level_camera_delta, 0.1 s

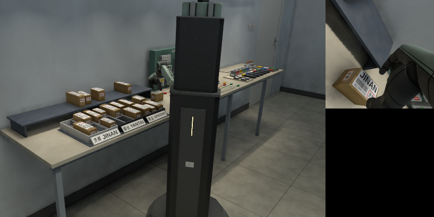R -31 639 2281, 28 90 33, -77 0 64, 43, tips 20 14 148, 20 98 150, 8 53 90, -13 48 80. Base. Camera 666, 1 34 94, 100 -3 0

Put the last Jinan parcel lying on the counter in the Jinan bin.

R503517500500501500501t500500500i500500500m499500500r500501500 B500500500
